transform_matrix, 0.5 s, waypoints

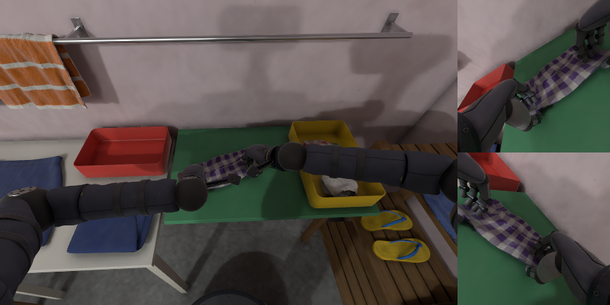R 535 -75 835, 3 10 -99, 88 47 8, 25, tips 15 28 123, 21 67 125, 4 69 125, -13 66 122, -28 68 109. L 467 84 835, 9 -5 -99, -96 -27 -8, 25, tips 15 -29 123, 21 -67 125, 4 -69 125, -13 -66 121, -28 -69 109. Base. Head 0 50. Camera 126 0 1416, 64 0 -77, 0 -100 0
right matrix: -0.478 0.878 0.035 0.535 0.876 0.473 0.099 -0.075 0.071 0.078 -0.994 0.835; gripper: 0.025; thumb: 0.015 0.028 0.123; index: 0.021 0.067 0.125; middle: 0.004 0.069 0.125; ring: -0.013 0.066 0.122; little: -0.028 0.068 0.109
left matrix: 0.264 -0.960 0.095 0.467 -0.962 -0.269 -0.048 0.084 0.072 -0.078 -0.994 0.835; gripper: 0.025; thumb: 0.015 -0.029 0.123; index: 0.021 -0.067 0.125; middle: 0.004 -0.069 0.125; ring: -0.013 -0.066 0.121; little: -0.028 -0.069 0.109
base: 0.000 0.000 0.000
head: 0.000 0.874

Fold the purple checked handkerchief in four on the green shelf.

right matrix: -0.480 0.875 0.063 0.539 0.874 0.471 0.115 -0.073 0.071 0.110 -0.991 0.832; gripper: 0.000; thumb: 0.017 0.045 0.119; index: 0.021 0.057 0.123; middle: 0.004 0.062 0.123; ring: -0.013 0.061 0.122; little: -0.028 0.063 0.109
left matrix: 0.263 -0.957 0.126 0.471 -0.962 -0.270 -0.040 0.085 0.072 -0.110 -0.991 0.834; gripper: 0.000; thumb: 0.017 -0.045 0.119; index: 0.021 -0.058 0.123; middle: 0.004 -0.062 0.124; ring: -0.013 -0.062 0.121; little: -0.028 -0.064 0.109
head: 0.002 0.874
